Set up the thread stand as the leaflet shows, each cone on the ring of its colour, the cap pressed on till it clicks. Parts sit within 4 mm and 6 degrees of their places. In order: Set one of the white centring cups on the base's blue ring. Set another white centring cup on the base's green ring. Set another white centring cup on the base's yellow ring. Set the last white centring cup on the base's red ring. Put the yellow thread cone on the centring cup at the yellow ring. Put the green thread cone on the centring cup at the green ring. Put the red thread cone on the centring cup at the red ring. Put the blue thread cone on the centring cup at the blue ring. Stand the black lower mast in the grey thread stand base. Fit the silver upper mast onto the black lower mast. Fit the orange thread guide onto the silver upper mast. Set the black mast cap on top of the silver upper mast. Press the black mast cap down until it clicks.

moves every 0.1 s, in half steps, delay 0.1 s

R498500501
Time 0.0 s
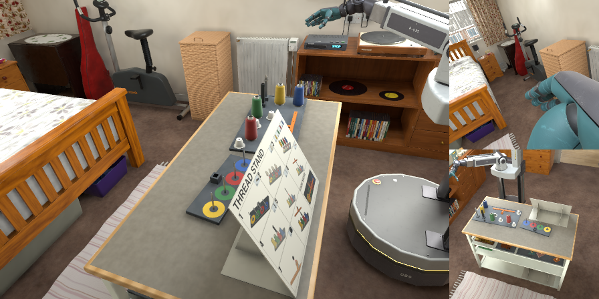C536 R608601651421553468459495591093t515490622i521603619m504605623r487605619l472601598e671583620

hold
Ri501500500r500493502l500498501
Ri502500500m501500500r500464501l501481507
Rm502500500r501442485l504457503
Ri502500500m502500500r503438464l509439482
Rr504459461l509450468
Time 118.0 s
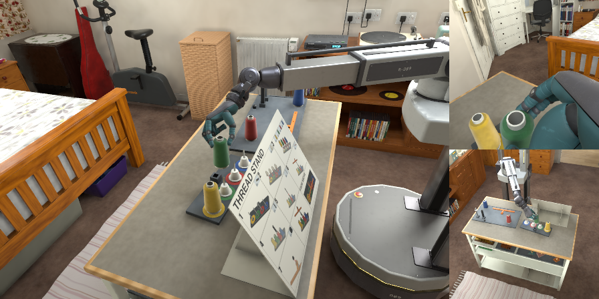C536 R486630435504571430400500495038t515519622i524571623m507572623r492529564l483531556e536597479

hold
R500500485502500499500
R501504466504500499500
R503506458504500499500
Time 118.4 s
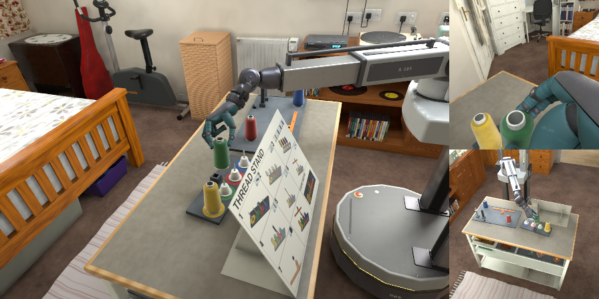C536 R486630433504572431400500495038t515519622i524571623m507572623r492529564l483531556e536596477

R502506462504500499500
R502502470
R501502481502500499500
R500506492
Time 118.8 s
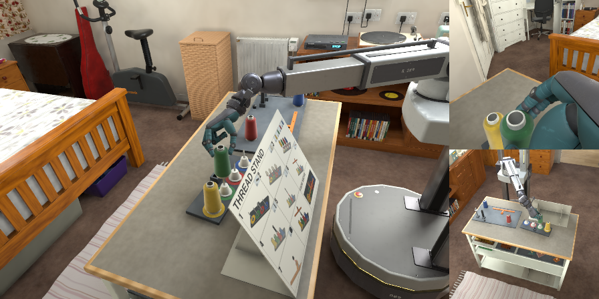C536 R486632425504574433400501495038t515519622i524571623m507572623r492529564l483531556e536597469

R499514498
R501528502
R501542502
R501550502
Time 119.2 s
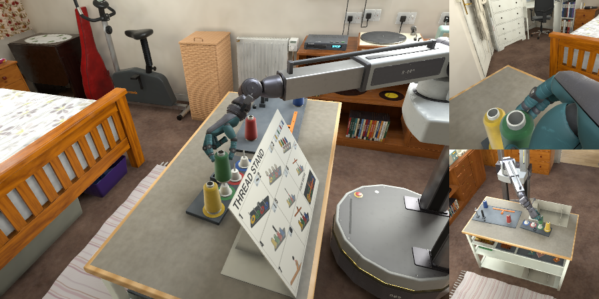C536 R486636424504574433400501495038t515519622i524571623m507572623r492529564l483531556e536600468

R499552502
R499544502t504522494i498488498
R501536502
R501524502
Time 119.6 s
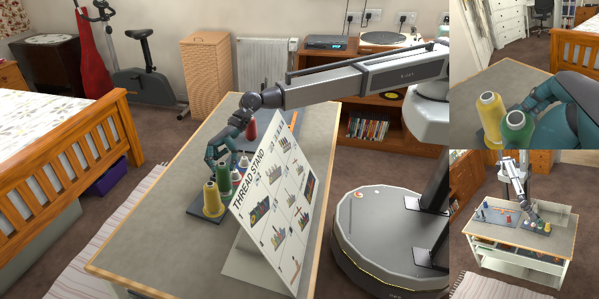C536 R486647424504574433400501495038t516519622i524571623m507572623r492529564l483531556e536609468

R501516502t502516496i499491498m500492498
R501508502t500506499i500497499m500498499r500500499
Rt499500500i500501500m500501500r500500501
Rt499500500r499500500
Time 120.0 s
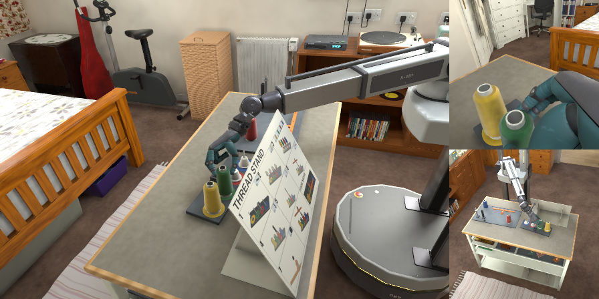C536 R487650424504574433400501495040t516518622i524572623m507573623r492529564l483531556e536613468

R499500502t499500500i500501500m500501500r500500499
Rt500499500i500501500m500501500r500500499
Rt500497500i500503500m500503500
Rt500494500i500508500m500509500r500500503l500500503
Rt499495500m500507500r500499505l500500505
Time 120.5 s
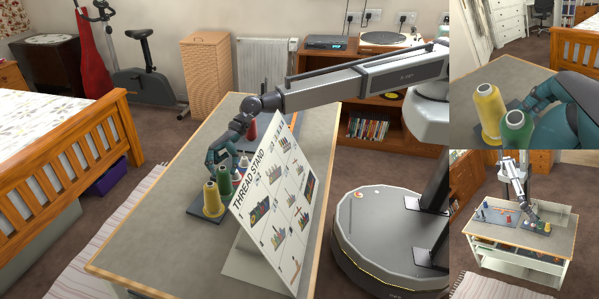C536 R486650424504574433400501495045t516515622i524575623m507575623r492529564l483531557e536613468

Rt499498500i500505500r499501509l500501510
Rt499501500l500501506
Rt500502500r499501505
Rt500502500r500501503l500501502
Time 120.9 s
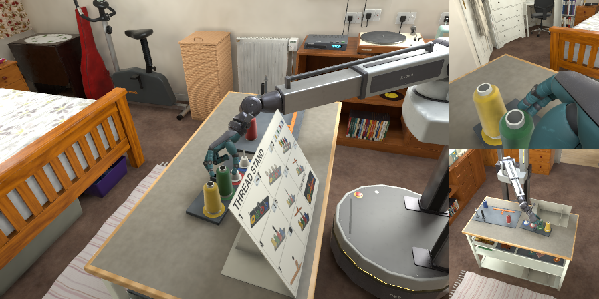C536 R486650424504574433400501495054t515512622i524581623m507581623r492529573l482531564e536613468

Rr500501503l500501502
Rr500502503l500501506
R499496504
R498482517
R499466534t500498500i500502500m500502500
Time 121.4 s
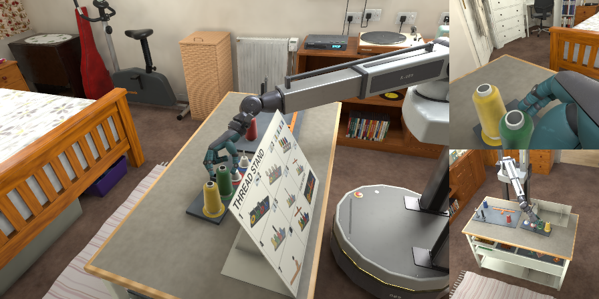C536 R486650424504574433400501495053t515514622i524581623m507581623r491531578l482532570e536612468

R503456549500504500500
R508454560500512500500
R521468561500522500500
R532488556500530500500t500499500
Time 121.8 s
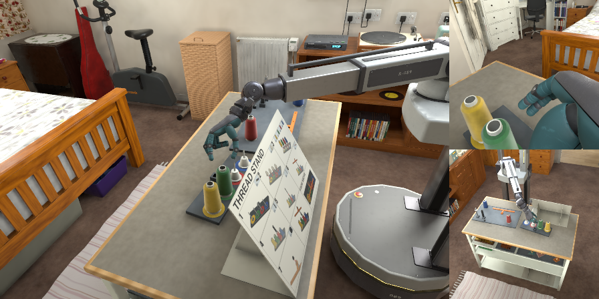C536 R487641435500574433400501501056t515512622i524583623m507583623r491532578l482532570e539605475

R535498553498536501500
R535500553498536501500
R535502553500536500500
R536502550501536502500
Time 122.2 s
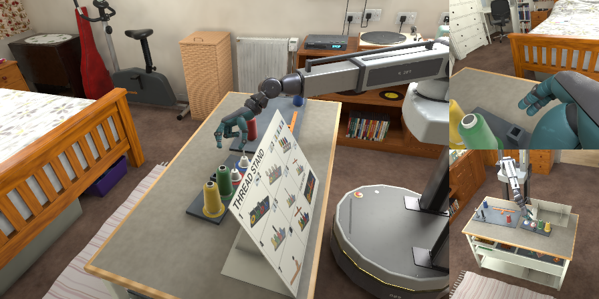C536 R494640447483573434404501527057t515512622i524583623m507583623r491532578l482532570e553604479

R536502550501536502500
R535502551500536500500
R535502551500536500500
R535502551500536500500
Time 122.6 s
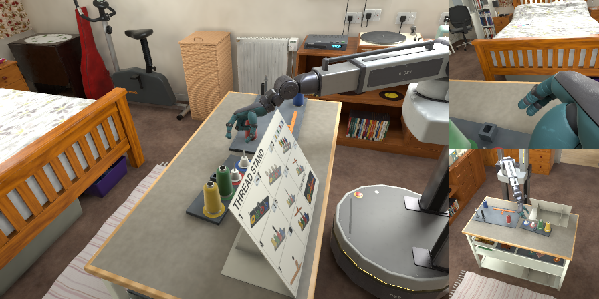C536 R503640459463573443416500554057t515512622i524583623m507583623r491532578l482532570e570604480

R534502549500536500500
R534502549500538500500
R534502549501538502500
R532500549501536502500
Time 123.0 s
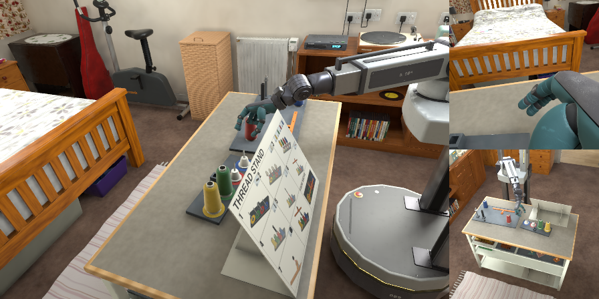C536 R509640469450573453431500573057t515512622i524583623m507583623r491532578l482532570e578605480

R532502549498536501500
R532502549498536501500
R532502549500536500500
R532502549500538500500
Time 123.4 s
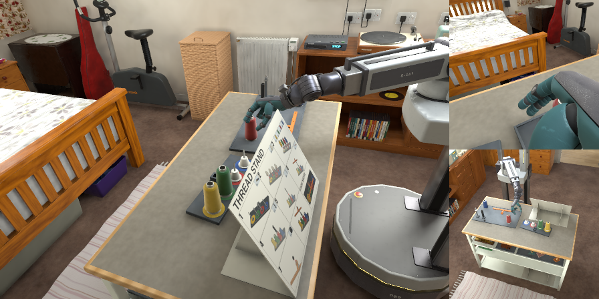C536 R517640481437572469456500590057t515512622i524583623m507583623r491532578l482532570e587605479

R532502549500538500500
R532502549500536500500
R532502549500536500500
R530502548500538500500
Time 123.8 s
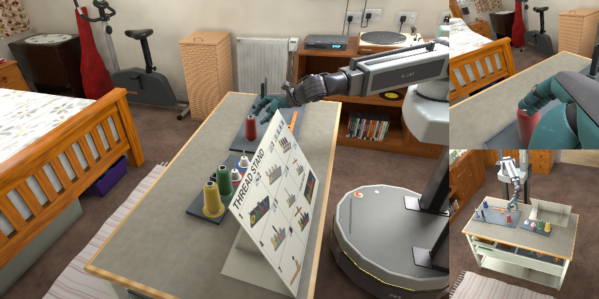C536 R523640491431571485478500598057t515512622i524583623m507583623r491532578l482532570e590605478

R527502545500534500500
R523502539500530500500
R519502530500522500500
R512502520500514500500
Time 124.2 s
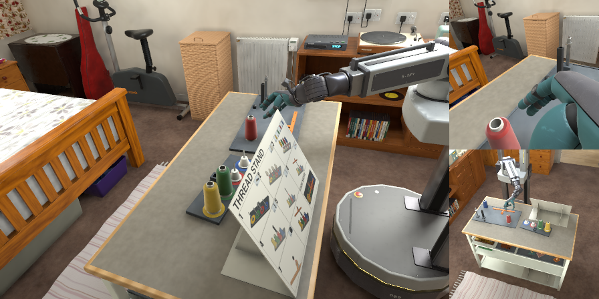C536 R529640501429570502503500600057t515512622i524583623m507583623r491532578l482532570e591606478

R505502511499508498500
hold
hold
hold
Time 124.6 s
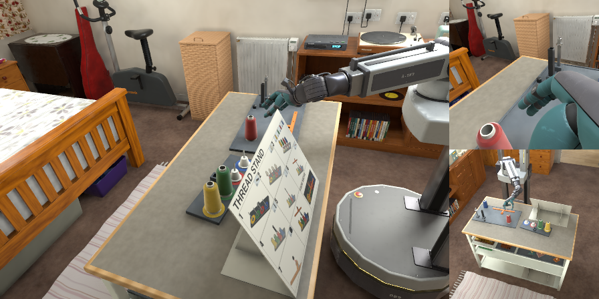C536 R530640502429571504506500600057t515512622i524583623m507583623r491532578l482532570e590606478

hold
R480514503
R462530504
R454536506
R456536506
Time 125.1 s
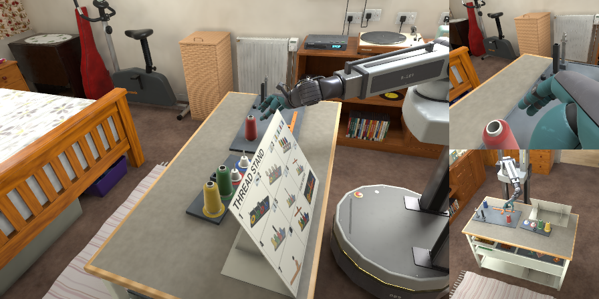C536 R525645502429571505507500600057t515512622i524583623m507583623r491532578l482532570e586608478

R464532504
R472524503
R478520504
R483518505
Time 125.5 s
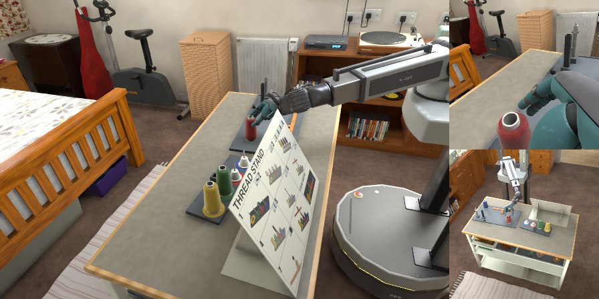C536 R517651503429571504506500600057t515512622i524583623m507583623r491532578l482532570e577615478

R490510503
R497502503
Rt500502500i500499500m500498500
Rt500505500i500495500m500494500
Rt500509500i500492500m500491500
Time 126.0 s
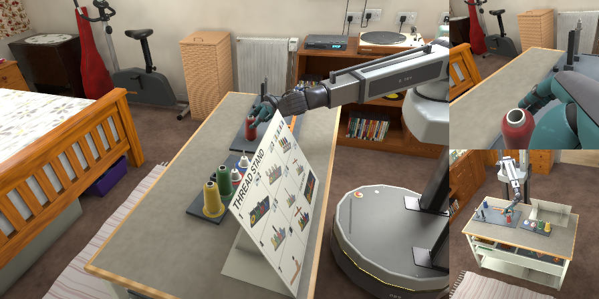C536 R516653503429571504506500600056t515512622i524583623m507582623r491532578l482532570e576616478

Rt500510500i500490500m500494500
Ri500496500m500494500
Rt500497500i500496500
Rt500501499i500496500m499495499r500499499l500500499
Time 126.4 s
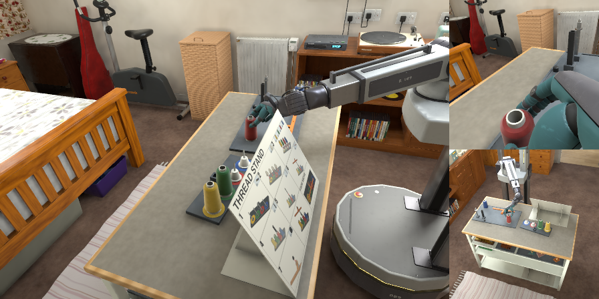C536 R516653503429571504506500600041t515519623i524575623m507575624r491532578l482532570e576616478

Rt501510497i499492499m499492497r500499496l501499497
Rt502520495i499491499m499491497l502499496
R499490502r500499496l502499496
R501478502t501522494i499488498m500488497r500499496l502499496
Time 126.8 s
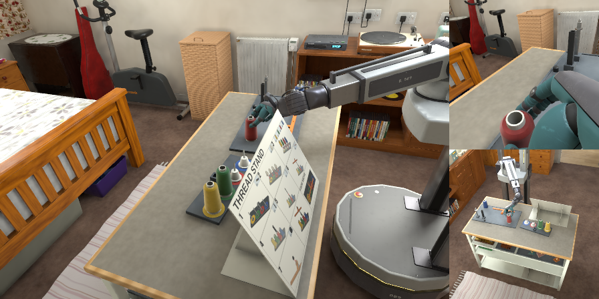C536 R515652503429571504506500600038t516519622i524572623m506573623r492531575l483531566e576615478

R501466502i499487498m500487497r500499496l501499496
R501458502r500499496l501499496
R499458502r500499496l501500497
R499466502t502521495i499489498r500499496l501500497
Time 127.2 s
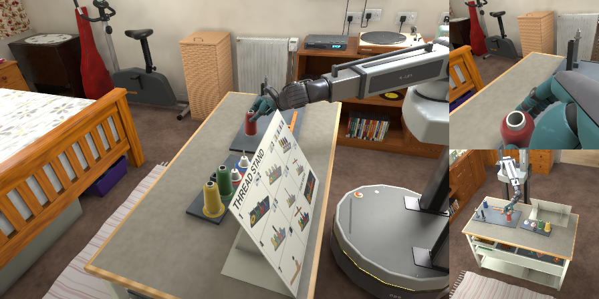C536 R516645503430571504506500600038t515519622i524571623m506572623r492529571l484530562e576610478

R499480502t502519495i499490498m500489497r500499496l500500498
Rt502517496i499491498m500490497r500499496l500500498
Rt502516497i499492499m500491498r500499496
Rt502515497r500500496l500501499
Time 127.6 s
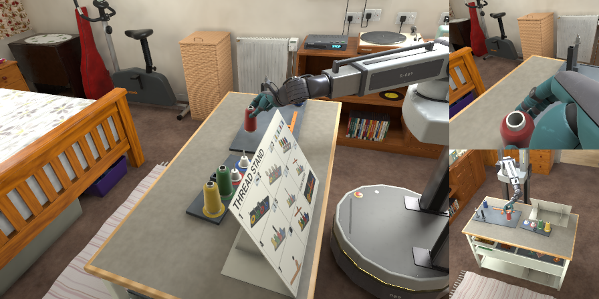C536 R516641503430571504506500600038t515519622i524571623m507572623r492528568l484530559e576607478

R500498500500498500500t502519495m499490497l500501499
R497488497500490500500t501517496m499491497
R495476489500482500500t501514497i499493499m500493498r500500497
R493464483500474500500t501512498i499494499
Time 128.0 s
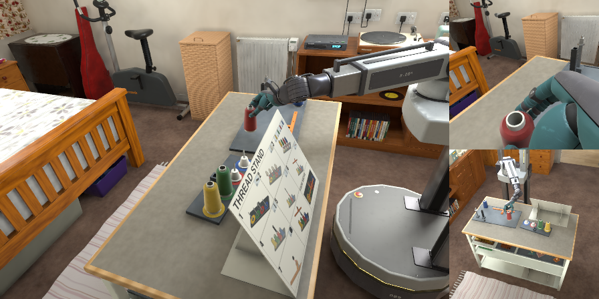C536 R515640502430571501501500600038t515518622i524571623m506572623r492528565l483531557e577606479

R490460478500468500500t501511498m500494498
R488464472500464500500t501510498i499495499
R487468466500462500500
R486476462500462500500t502515497i499494499m500493498
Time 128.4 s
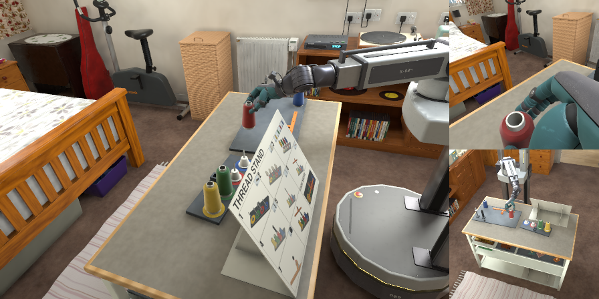C536 R513632495432571484477500597039t515518622i524571623m506572623r492528564l483531557e580599481

R483484459500464500500t502520496i499492499m500491498r499501499
R482492457499464498500t502523494i499490498m500490497
R481496453499462498500t502523494m500489497
R481498453498462501500t502519495
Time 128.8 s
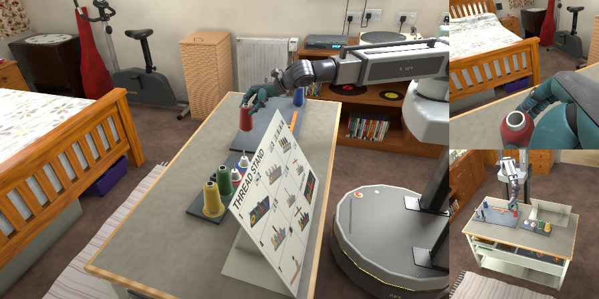C536 R510629485440572467452500587038t515519622i524571623m507572623r492529564l483531557e581596483

R481500451498464501500t502517496i499491499m499490497r500500498
R479500452500464500500
R478500450500462500500
R480500449499462498500t501516496m500491497
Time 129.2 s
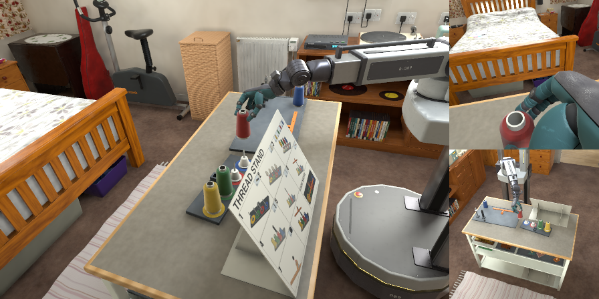C536 R506629473451572452430500571038t515519622i524571623m506572623r492529564l483531557e577596484

R480500449499462498500t501514497i499493499m500492498
R478500450500462500500t501512498i499494499m500493498
R479500452500464500500t501511498m500494498
R480500456499466498500t501510498
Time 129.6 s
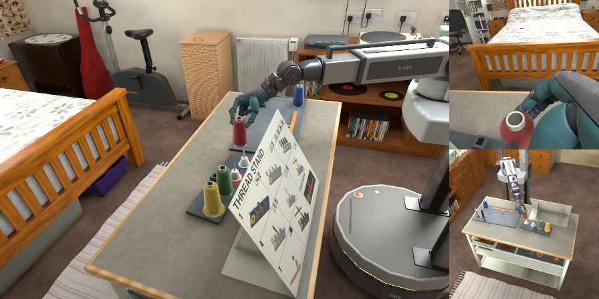C536 R502629461466573441413500549038t515518622i524571623m506572623r492529564l483531556e570596484

R483498461499470498500
R488500470498478499500t501515497i499494499
R491500482498486501500t502518496i499493499m500493498
R496500493500492500500t502520496i499492499m500492498
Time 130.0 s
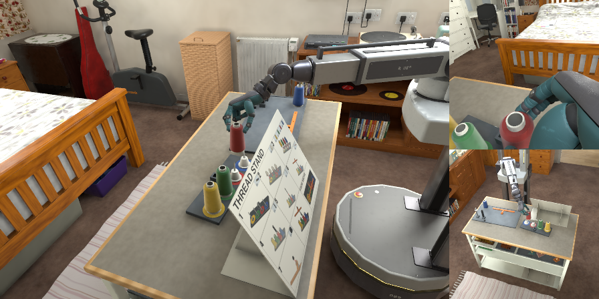C536 R499629453479573435405500531039t515518622i524571623m507571623r492529564l483531556e562595483

hold
Rt501517496
Rt501514497i499492499
R498500501t501509498i499494499m500494498
R494502485t501507499i499495499m500495499
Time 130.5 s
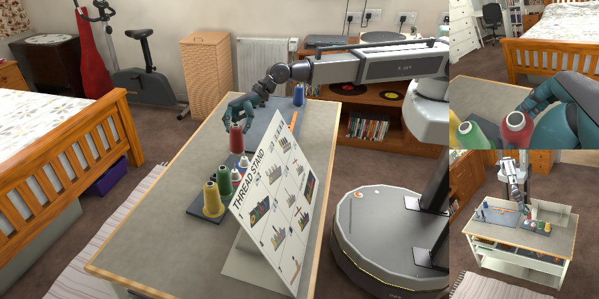C536 R499629452481573435404500529038t515519622i524571623m507572623r492529564l483531556e561595483

R490506470t501506499r500501500l501500502
R488508462t501510498l501500503
R490506463t502516497i499494499m500493498l501500502
R492504471t502520496i499493499m499492498r499500498
